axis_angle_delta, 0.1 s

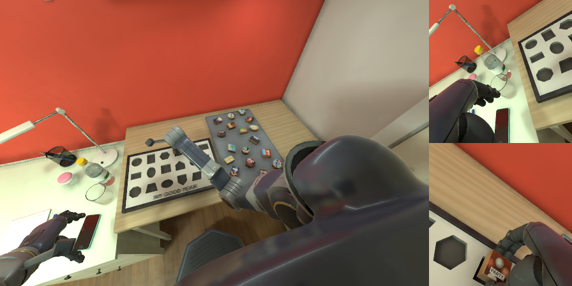R 582 -90 55, -2 6 -100, 96 -26 -3, 33, tips 15 22 124, 23 71 125, 5 71 125, -10 42 56, -22 42 51. L 330 273 186, 0 -1 -100, -100 0 0, 96, tips 15 12 123, 21 -106 124, 4 -106 125, -13 -107 122, -28 -104 102. Base. Head -31 52. Camera 98 -36 673, 53 -31 -79, -51 -86 0

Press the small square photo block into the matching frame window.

right position: 0.0 0.1 -0.1; rotation: 0.53 0.00 0.85 0.6; gripper: 1.9; thumb: 0.4 4.2 -1.7; index: -0.2 -2.3 -0.7; middle: 0.0 -2.1 -0.8; ring: 0.0 0.0 0.0; little: 0.0 0.0 0.0
left position: 0.0 0.0 0.0
base: 0.0 0.0 0.0
